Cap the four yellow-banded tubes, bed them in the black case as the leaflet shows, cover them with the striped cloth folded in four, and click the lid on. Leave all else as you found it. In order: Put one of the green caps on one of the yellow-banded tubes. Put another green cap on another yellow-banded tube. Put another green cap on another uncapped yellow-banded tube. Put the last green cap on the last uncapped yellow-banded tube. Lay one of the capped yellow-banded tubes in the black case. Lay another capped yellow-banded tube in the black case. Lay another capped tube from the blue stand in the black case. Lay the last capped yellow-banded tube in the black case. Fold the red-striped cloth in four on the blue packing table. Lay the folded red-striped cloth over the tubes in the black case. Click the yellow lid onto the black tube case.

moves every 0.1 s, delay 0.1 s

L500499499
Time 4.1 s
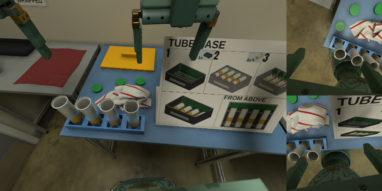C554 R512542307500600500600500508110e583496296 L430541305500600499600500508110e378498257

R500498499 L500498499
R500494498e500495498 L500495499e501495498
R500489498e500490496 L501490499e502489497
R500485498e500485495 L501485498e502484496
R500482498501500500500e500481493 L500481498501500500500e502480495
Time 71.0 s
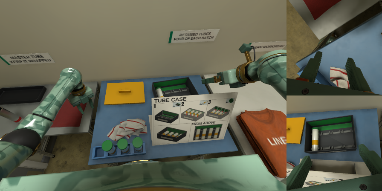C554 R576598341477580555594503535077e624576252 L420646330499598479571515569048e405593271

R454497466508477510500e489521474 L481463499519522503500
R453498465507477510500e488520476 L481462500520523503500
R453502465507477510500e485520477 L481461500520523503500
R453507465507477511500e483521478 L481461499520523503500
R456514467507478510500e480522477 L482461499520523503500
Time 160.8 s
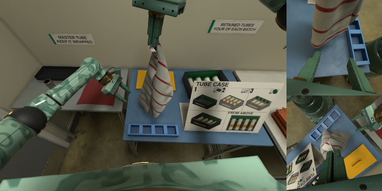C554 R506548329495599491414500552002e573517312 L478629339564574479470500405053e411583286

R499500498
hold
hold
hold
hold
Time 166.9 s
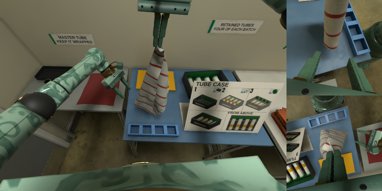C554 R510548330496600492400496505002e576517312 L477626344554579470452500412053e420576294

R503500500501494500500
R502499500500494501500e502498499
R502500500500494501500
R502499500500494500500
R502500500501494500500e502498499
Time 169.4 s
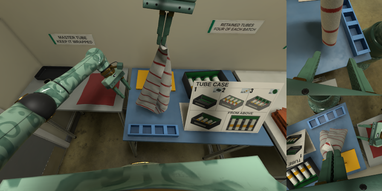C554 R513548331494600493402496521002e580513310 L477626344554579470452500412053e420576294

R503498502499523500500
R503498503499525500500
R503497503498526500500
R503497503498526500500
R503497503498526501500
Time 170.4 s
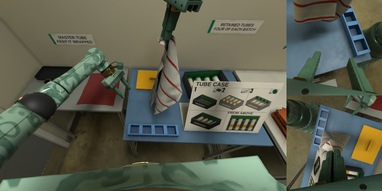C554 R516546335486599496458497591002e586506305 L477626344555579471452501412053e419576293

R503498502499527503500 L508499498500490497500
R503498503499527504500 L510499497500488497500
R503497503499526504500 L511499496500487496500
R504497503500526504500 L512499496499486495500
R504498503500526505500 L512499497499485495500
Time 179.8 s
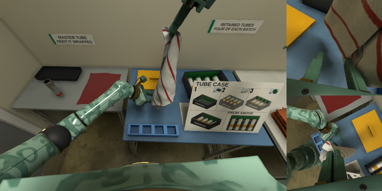C554 R521544339466593510528500596002e600506297 L514638343574564521527500404041e427597277

hold
hold
hold
hold
hold
L492499499
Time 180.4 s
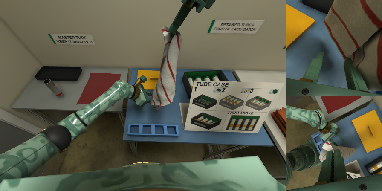C554 R521544339466593510528500596002e600506297 L514637343574564521528500404041e427597277

L485499497
L482499495500499500500
L484500493500497500500
L488500492500495500500
L493500492500495500500
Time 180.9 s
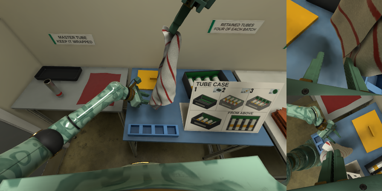C554 R521544339465593510528500596002e600506297 L507637341573564523530500405041e422598274

L497500495500497500500
L499500498
hold
hold
hold
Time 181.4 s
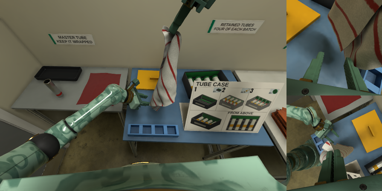C554 R521544339466593510528500596002e600506297 L506637339572564526534500406041e419599271

hold
hold
hold
hold
hold
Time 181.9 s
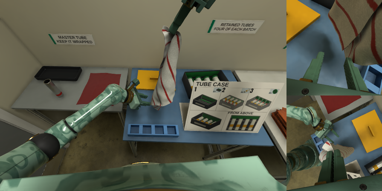C554 R521544339466593510528500596002e600506297 L506637339572564526534500406041e419599271

hold
hold
hold
hold
hold
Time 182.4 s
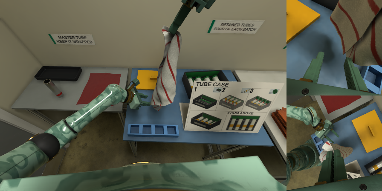C554 R521544339466593510528500596002e600506297 L506637339572564526534500406041e419599271

hold
hold
hold
hold
hold
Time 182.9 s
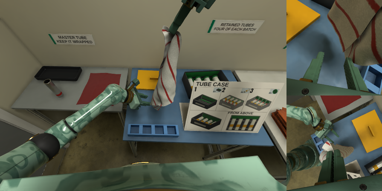C554 R521544339466593510528500596002e600506297 L506637339572564526534500406041e419599271

hold
hold
hold
hold
hold
hold
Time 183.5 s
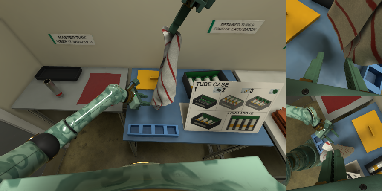C554 R521544339466593510528500596002e600506297 L506637339572564526534500406041e419599271

hold
hold
hold
hold
hold
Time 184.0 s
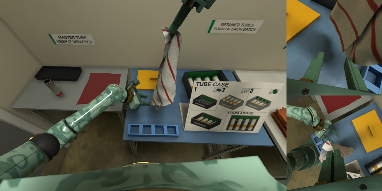C554 R521544339466593510528500596002e600506297 L506637339572564526534500406041e419599271

hold
L497499503500502500500
L494497507500503500500
L497493509
L503492508500501500500
L509492505
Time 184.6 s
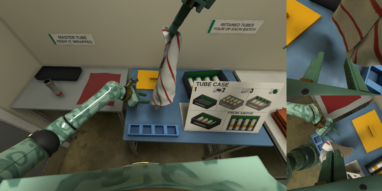C554 R521544339466593510528500596002e600506297 L505636342573564524531500405041e419598273

L511495500
L511498494
L508501490
L508504490
L510505493
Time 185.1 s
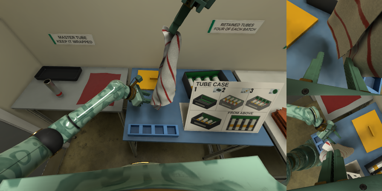C554 R521544339466593510528500596002e600506297 L510635341573564524531500405041e421597274

L512506498
L513506502
L512504506
L510503508
L508502508
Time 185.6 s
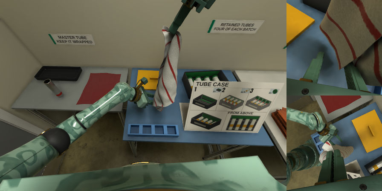C554 R521544339466593510528500596002e600506297 L516637341573564524531500405041e427598275

L507502507
L504501504
L502500501
hold
hold
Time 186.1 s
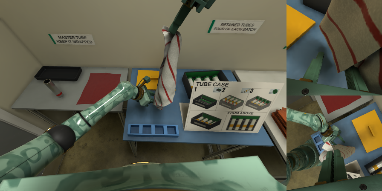C554 R521544339466593510528500596002e600506297 L519638344573564524531500405041e431597277

hold
hold
hold
hold
hold
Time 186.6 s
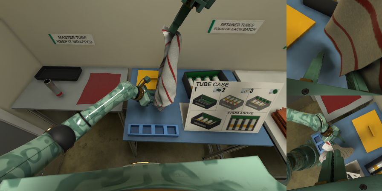C554 R521544339466593510528500596002e600506297 L519638344573564524531500405041e431597277

hold
hold
hold
hold
hold
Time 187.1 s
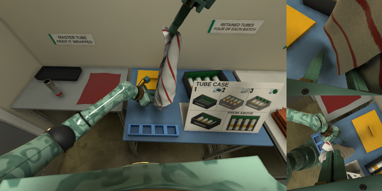C554 R521544339466593510528500596002e600506297 L519638344573564524531500405041e431597277

hold
hold
hold
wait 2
L503499502500499500500
L506498505500498500500
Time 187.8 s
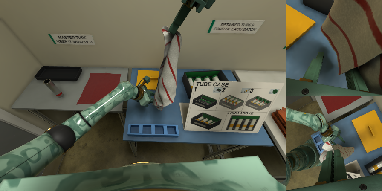C554 R521544339466593510528500596002e600506297 L519638344573564524531500405041e431597277

L507498506500498500500
L506498504500498500500
L504498502
hold
hold
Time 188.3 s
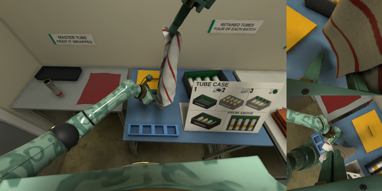C554 R521544339466593510528500596002e600506297 L522638346572564526534500406041e434597278

hold
hold
hold
L500500500500500500460
hold
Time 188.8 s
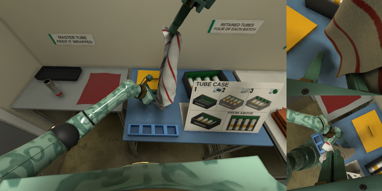C554 R521544339466593510528500596002e600506297 L521638346572564526534500406041e434596278

hold
hold
hold
hold
hold
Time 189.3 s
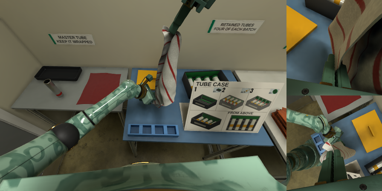C554 R521544339466593510528500596002e600506297 L522638346572564526534500406002e434596278

hold
hold
hold
hold
hold
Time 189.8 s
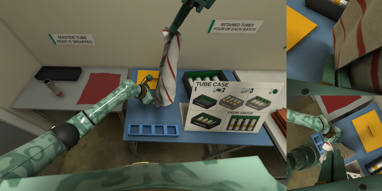C554 R521544339466593510528500596002e600506297 L522638346572564526534500406002e434596278

hold
hold
hold
hold
hold
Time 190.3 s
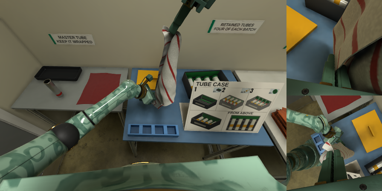C554 R521544339466593510528500596002e600506297 L522638346572564526534500406002e434596278

hold
hold
hold
hold
R504505504500498499500 L490493503500499505500
R507512509501495499500 L481487508501499511500
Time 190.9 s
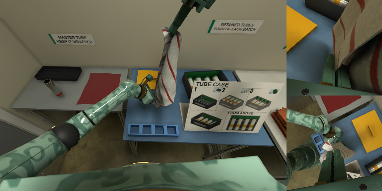C554 R521544339466593510528500596002e600506297 L522638346572564526534500406002e434596278

R510518513501493499500 L473481512501500516500
R513520516502492498500 L471479513501501518500
R514522517502491498500 L468477514501500519500
R514522516502491498500 L468477513501500520500
R514522516502491498500 L467477514501500520500
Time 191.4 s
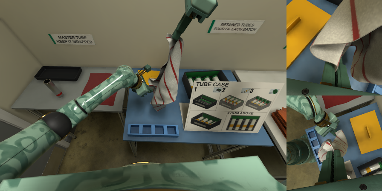C554 R526553346467594508515497599002e601513299 L508629352553580528533511406002e428588286

R514522517502492498500 L467476514501500520500
R514523517502492498500 L468476514501500519500
R513522516502491498500 L467476514502500519500
R513522516502491498500 L467476514501500520500
R513522516502491498500 L467475514501500520500
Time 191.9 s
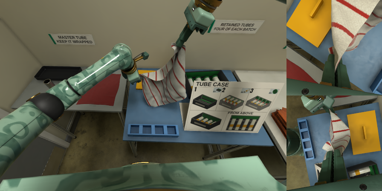C554 R534565355469595505499495600002e601521302 L491617360522593531527524407002e425575295

R514522517502491498500 L467474514501500520500
R515522517503491498500e497511504 L467475513501500520500
R514522516503491498500e497510503 L467475514501500520500
R514522516502491498500 L467474513502500519500
R514522516502492498500 L467473514502500519500
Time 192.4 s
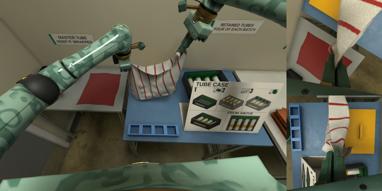C554 R541577363471596503481492598002e599528304 L473604368489594533517534408002e427563301

R513521516502492498500 L468474514501500519500
R511518513502493498500 L473477512501499517500
R508513510502495499500 L478482508502499514500
R504506505 L487489504501500508500
hold
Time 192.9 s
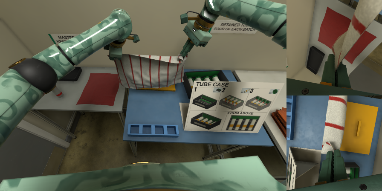C554 R548587371474597501468490594002e596534307 L458592374461585535506540409002e429554304

hold
R501499500500499499500
hold
hold
hold
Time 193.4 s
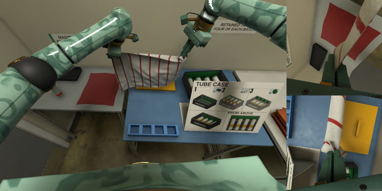C554 R548588372474597501467490594002e595535307 L457591375459584535505541409002e429553305

hold
R500499499
hold
hold
R500499499
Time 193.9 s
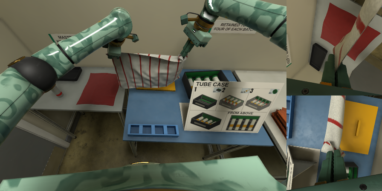C554 R548588371474597501467490594002e595535307 L457591375459584535505541409002e429553305

hold
hold
hold
hold
hold
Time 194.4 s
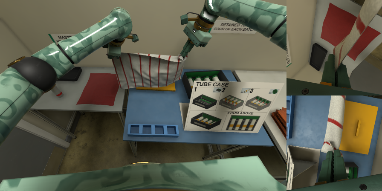C554 R548588371474597501467490594002e595535307 L457591375459584535505541409002e429553305

hold
hold
hold
hold
hold
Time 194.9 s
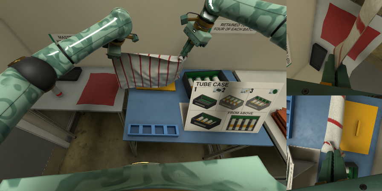C554 R548588371474597501467490594002e595535307 L457591375459584535505541409002e429553305

hold
hold
hold
hold
hold
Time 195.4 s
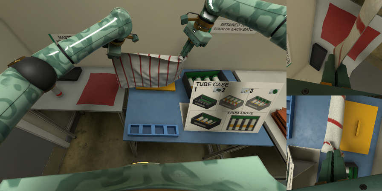C554 R548588371474597501467490594002e595535307 L457591375459584535505541409002e429553305

hold
hold
hold
hold
hold
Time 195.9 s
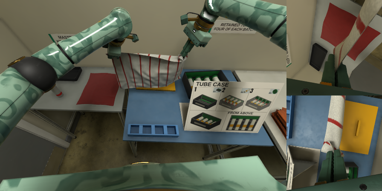C554 R548588371474597501467490594002e595535307 L457591375459584535505541409002e429553305

hold
hold
hold
R500509496499503498500 L500509496
R499520492499506496500 L500519491
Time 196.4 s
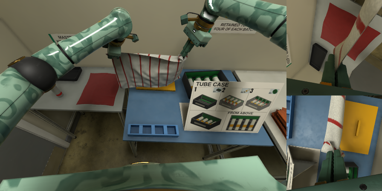C554 R548588371474597501467490594002e595535307 L457591375459584535505541409002e429553305

R499527487498508495500 L500526486
R499528484498509494500 L499527482499500500500
R500528480498508493500 L499526478497500500500
R499526476499506492500 L499524475496500500500
R499524473499505491500 L499522474496500500500
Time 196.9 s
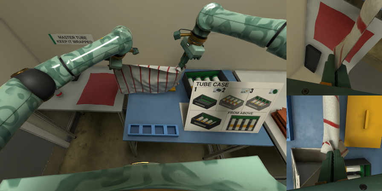C554 R547601365484599501479496598002e598538306 L457603367459585534505539408002e425561302

R499522472499505491500e505499497 L499519474496500501500
R499521471499505492500e505499497 L499519473495500501500
R500520471499504493500e503501498 L499520472494500500500
R500520470499504495500 L499520471494500500500
R499520470499504496500 L499520470494500500500
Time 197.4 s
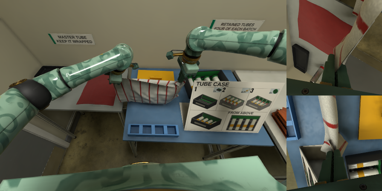C554 R547612350498600501488499599002e600539304 L457614353459587527504532405002e419567298

R500520470499504496500 L499519471493500500500
R500519470499504497500 L499519471493500500500
R499519471499504499500 L499519472493500501500
R499520471500504500500 L499519472493500501500
R500521471500505500500 L499519472493500500500
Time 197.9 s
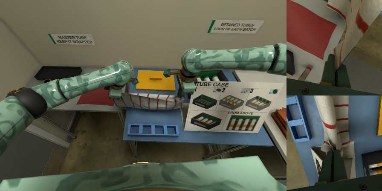C554 R546623335504600500495500600002e603543302 L456625338458589517504521402002e416572294

R500521471500505500500 L499520472494500500500
R499523472499505500500 L499523473494500500500e497515490
R499524475500505500500 L499525475494499500500
R500522479500504500500 L499522479495499500500
R500517484500503500500 L499518484496500500500
